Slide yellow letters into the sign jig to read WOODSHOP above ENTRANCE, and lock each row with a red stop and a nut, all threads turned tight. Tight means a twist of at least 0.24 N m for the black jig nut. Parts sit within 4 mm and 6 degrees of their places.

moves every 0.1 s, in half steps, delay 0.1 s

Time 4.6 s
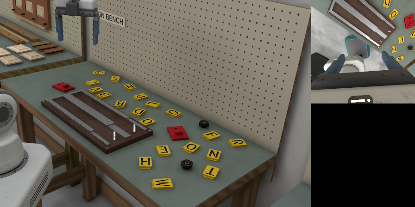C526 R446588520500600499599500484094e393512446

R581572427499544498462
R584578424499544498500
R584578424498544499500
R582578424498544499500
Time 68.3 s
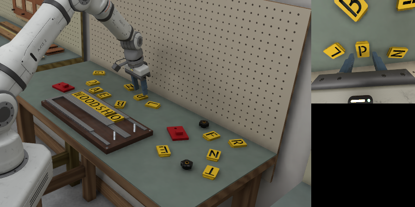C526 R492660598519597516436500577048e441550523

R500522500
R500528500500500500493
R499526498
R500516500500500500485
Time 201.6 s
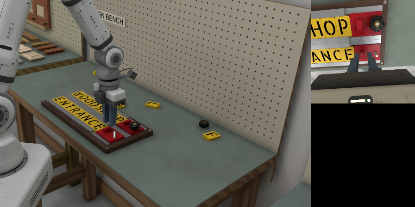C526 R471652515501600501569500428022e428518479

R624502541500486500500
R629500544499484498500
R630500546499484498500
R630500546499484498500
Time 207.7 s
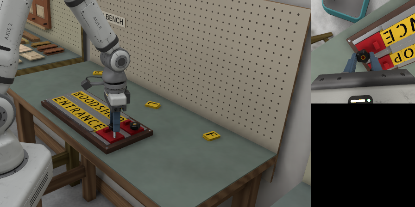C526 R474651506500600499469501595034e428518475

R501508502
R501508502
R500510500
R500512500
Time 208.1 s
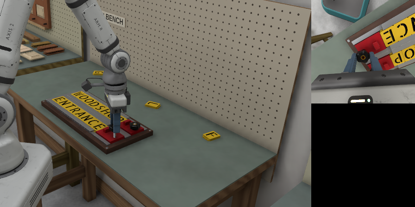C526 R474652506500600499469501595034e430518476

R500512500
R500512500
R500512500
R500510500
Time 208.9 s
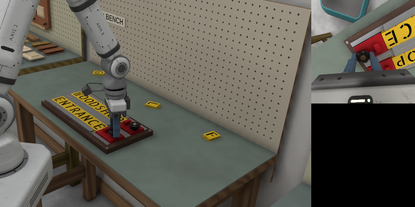C526 R474656506500600499469500595034e433520478

R502504499502598499500
R500504500502626499500
R500504500502628499500
R501504502502630499500
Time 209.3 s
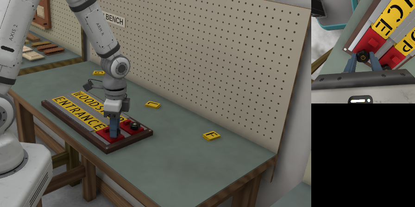C526 R474656506500600499521501598034e433520478

R501504502502630499500
R502504501502630499500
R502504501502630499500
R502504501502630499500
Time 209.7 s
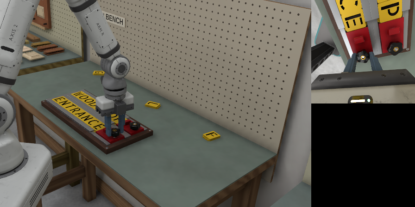C526 R474656506499600499589501545034e433520478

R502504501504630499500
R502504501504630499500
R502504501502630499500
R502504501502630499500
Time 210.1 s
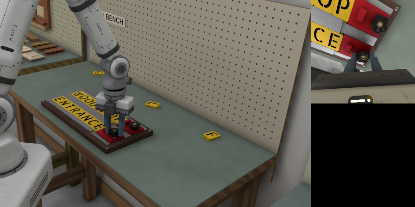C526 R474657506500600500591500459034e433520478

R504504501502630499500
R504504501502628499500
R504504501502628499500
R504504501502630499500
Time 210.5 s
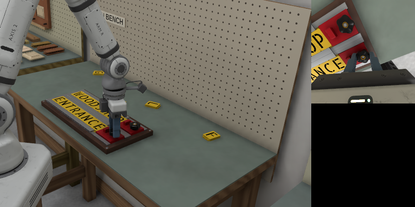C526 R474657506500600499526499404034e433520478

R504504501502630499500
R504504501502630499500
R504504499502630499500
R504504499501630498500
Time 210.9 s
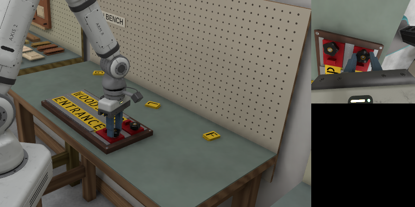C526 R474657506500600499442499419034e433520478

R504504499501630498500
R504504499502630499500
R504504499502630499500
R504504499501630498500
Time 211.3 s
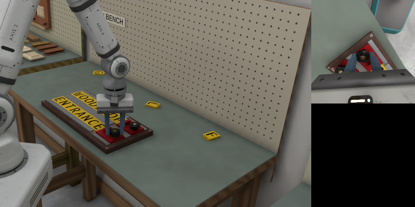C526 R474657506499600499400499494034e433520478

R502504499502622499510
R502504499502580499508
R502504499499534498500
hold
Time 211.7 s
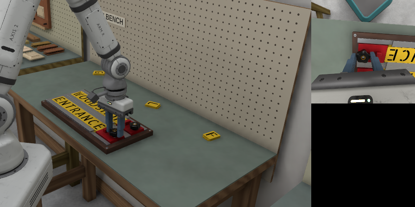C526 R474657506499600500424500565042e433520478

R500498500500492500500
R500500500500450500500
R500500500500406500500
R500500500500378500500
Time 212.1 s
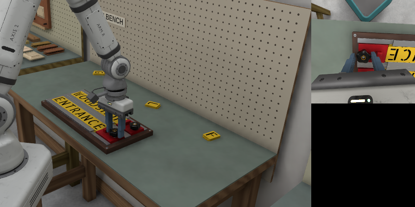C526 R474657506500600499418500558042e433520478

R499498498500372500500
R499500498499370498500
R500500500499370498500
R501500502500370500500
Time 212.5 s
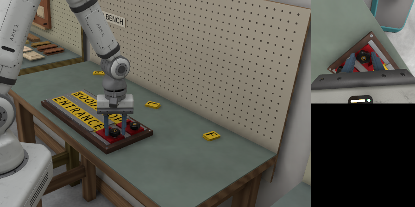C526 R474657506500600500403500476042e433520478

R501500502500370500500
R500500500499370498500
R500500500499370498500
R500500500498372499500
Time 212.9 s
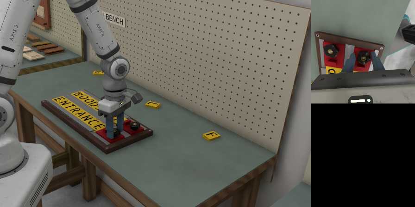C526 R474657506501600500459500409042e433520478

R500500500498372501500
R500500500498370501500
R500500500500370500500
R500500500499370498500
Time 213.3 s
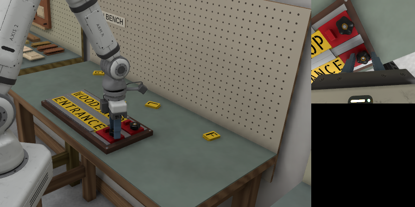C526 R474657506500600500545500411042e433520478

R500500500499370498500
R500498500499370498500
R500500500498372499500
R499500498498372499500
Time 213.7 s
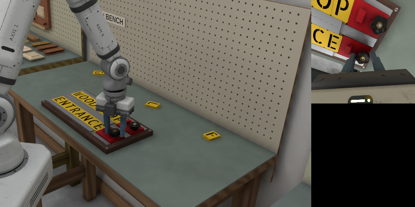C526 R474657506500600501598500480042e433520478

R500500500498370501500
R500500500500370500500
R500500500500370500500
R499500498499370498500
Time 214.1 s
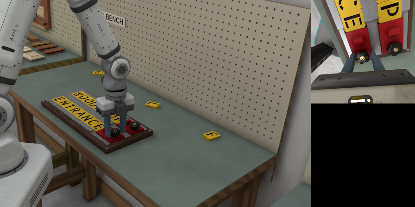C526 R474657506499600500577500564042e433520478

R500498500499370498500
R500500500500372500500
R500500500500380500486
R500500500500420500500
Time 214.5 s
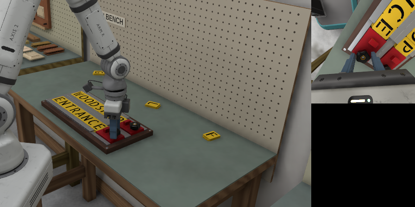C526 R474657506500600500498500600042e433520478

R500500500499466498500
hold
hold
R499500498500500500493
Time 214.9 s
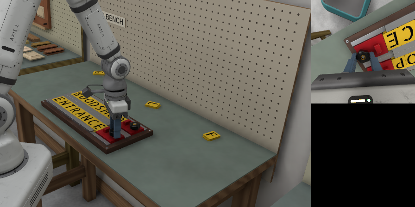C526 R474657506500600500464500593034e433520478

R499500498500500500504
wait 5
R499500498500550500500
R499500498500600500500
R498500499501628502500
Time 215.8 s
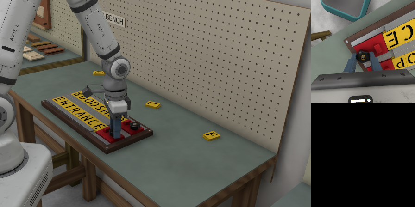C526 R474657506500600500473500596034e433520478

R498500501501630502500
R498500501501630502500
R499500502502630501500
R499500502502630501500
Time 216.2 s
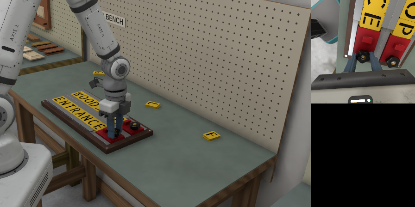C526 R474657506500600500558500582034e433520478

R501500504502630501500
R501500504502630501500
R501500504504630501500
R504500505504630499500
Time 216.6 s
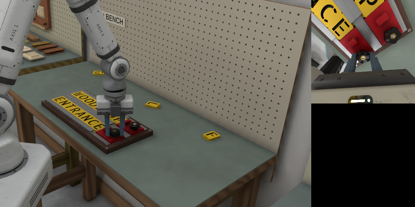C526 R474657506500600499600500506034e433520478

R504500505504630499500
R506500505504630499500
R506500505504630499500
R505500503504630499500
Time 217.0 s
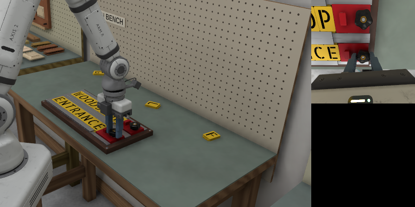C526 R474657506500600499567499425034e433520478

R507500502504630499500
R507500502503630497500
R506500500503630497500
R506500500503630497500
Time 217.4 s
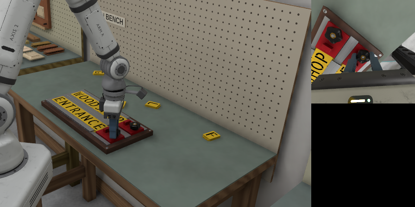C526 R473657506499600499483499401034e433520479

R506500498503632497500
R506500498501632498500
R505500496501630498500
R505500496501630498500
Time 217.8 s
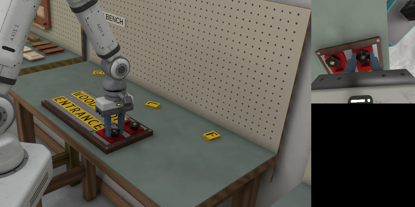C526 R474657506499600499412499452034e433520479

R503500497501630498500
R503500497499630498500
R503500495499622498510
R501500496499580498508
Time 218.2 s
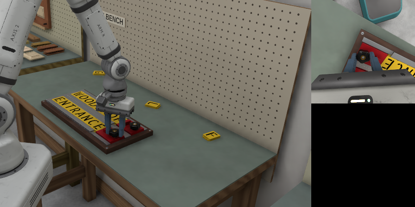C526 R474658507499600500408499538034e434520479

R501500498499534498500
hold
R501500502500492500500
R500498500500450500500
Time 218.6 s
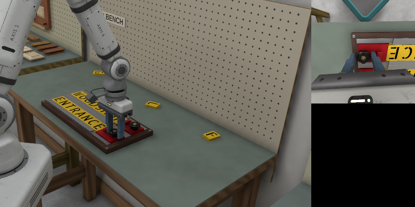C526 R474658506500600500427500569042e434520478

R500498500499404498500
R500500500499376498500
R500500500498372499500
R500500500498372501500
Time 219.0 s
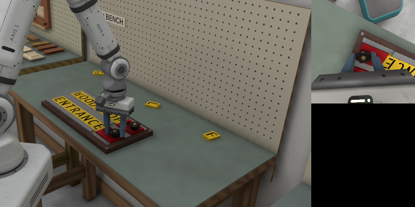C526 R474657506500600500402500521042e433520478

R500500500500370500500
R500500500500370500500
R500500500499370498500
R500500500499372498500
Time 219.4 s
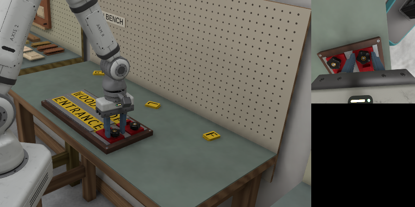C526 R474658506500600500422500437042e433520478

R500500500498372501500
R500498500498370501500
R500500500500370500500
R500500500499370498500
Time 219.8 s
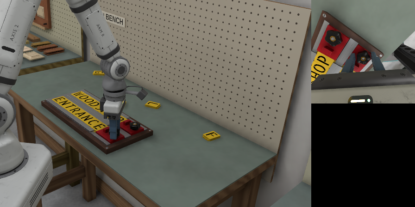C526 R474658506500600500501500400042e433520478

R500500500499370498500
R500500500498370499500
R500500500498372501500
R500500500500372500500
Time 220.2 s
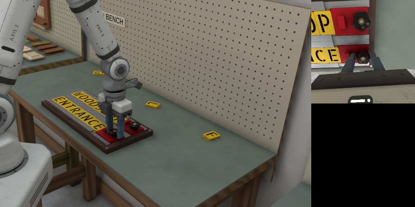C526 R474658506500600500579500438042e433520478

R500500500500370500500
R499500498499370498500
R500498500499370498500
R500498500499370498500
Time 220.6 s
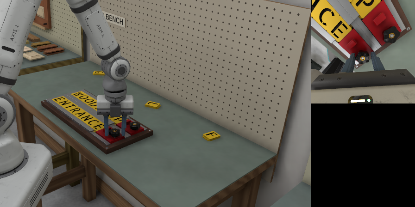C526 R474658506500600501597500523042e434520478

R500500500499370498500
R500500500498372499500
R500500500498372499500
R500500500500370500500
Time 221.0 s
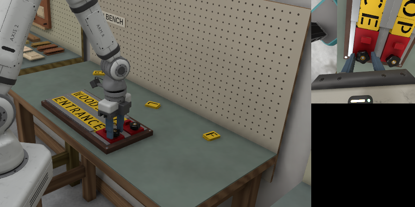C526 R474658506500600500543500590042e433520478

R500500500500378500486
R500500500500420500500
hold
R499500498500494500500
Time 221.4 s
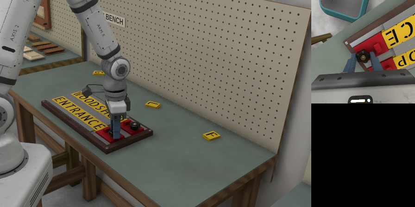C526 R474658506500600500467500595035e433520478

hold
R499500498500500500492
hold
hold
R499500498500550500500
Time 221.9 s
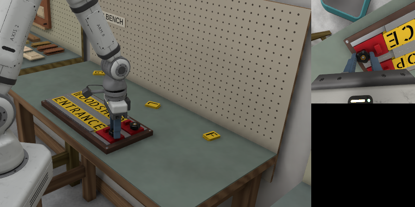C526 R474658506500600500465500594034e433520478

R499500498500600500500
R500500500501628502500
R498500501501630502500
R498500501502630501500
